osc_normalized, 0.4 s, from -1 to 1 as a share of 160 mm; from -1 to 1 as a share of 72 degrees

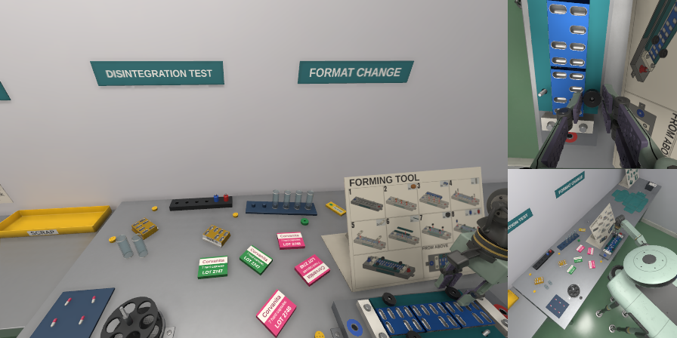R 589 -408 65, 0 0 -100, 95 32 0, 30. Base. Camera 246 15 541, 86 14 -49, 16 -99 0

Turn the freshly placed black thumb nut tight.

[0.000, 0.000, 0.000, 0.000, 0.000, 0.004, 0.73, 0.000, 0.000, 0.000]
